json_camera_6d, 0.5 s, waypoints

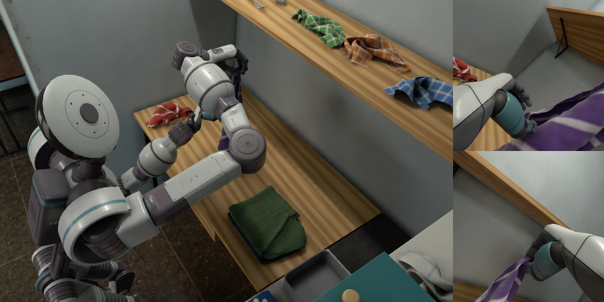R 48 -323 1489, 52 44 73, 78 -58 -21, 0, tips 21 51 152, 29 68 154, 6 67 154. L -18 -183 1718, 94 -7 34, 30 69 -66, 34, tips 21 -31 153, 30 -85 155, 6 -85 155. Base. Camera 2212, 2 -70 -71
{"right": {"position": [0.048, -0.323, 1.489], "rotation": [-0.333, -0.680, 0.653, 0.785, -0.584, -0.208], "gripper": 0.000, "thumb": [0.021, 0.051, 0.152], "index": [0.029, 0.068, 0.154], "middle": [0.006, 0.067, 0.154]}, "left": {"position": [-0.018, -0.183, 1.718], "rotation": [0.186, -0.721, -0.667, 0.297, 0.689, -0.661], "gripper": 0.034, "thumb": [0.021, -0.031, 0.153], "index": [0.030, -0.085, 0.155], "middle": [0.006, -0.085, 0.155]}, "base": [0.000, 0.000, 0.000]}

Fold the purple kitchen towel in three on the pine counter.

{"right": {"position": [0.049, -0.323, 1.489], "rotation": [-0.346, -0.677, 0.649, 0.783, -0.590, -0.198], "gripper": 0.000, "thumb": [0.025, 0.077, 0.140], "index": [0.029, 0.050, 0.146], "middle": [0.006, 0.060, 0.150]}, "left": {"position": [-0.014, -0.192, 1.742], "rotation": [0.191, -0.711, -0.677, 0.216, 0.703, -0.678], "gripper": 0.032, "thumb": [0.021, -0.031, 0.154], "index": [0.030, -0.085, 0.155], "middle": [0.006, -0.085, 0.155]}, "base": [0.000, 0.000, 0.000]}
